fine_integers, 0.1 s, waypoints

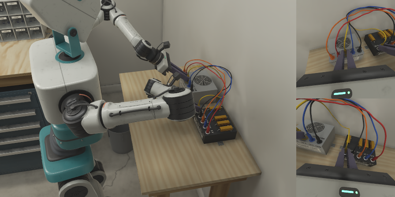R 549 -105 81, 78 -3 -63, -4 -100 0, 11. L 581 71 117, 73 -24 -63, -31 -95 0, 10. Base. Camera 20 -934 954, 26 72 -65, 94 -35 -1
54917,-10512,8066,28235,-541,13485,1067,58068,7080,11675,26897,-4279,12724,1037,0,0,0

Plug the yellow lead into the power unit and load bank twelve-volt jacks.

54770,-10518,5921,28339,-494,13156,7,57955,7129,9659,27100,-4272,12316,16,-15,10,2
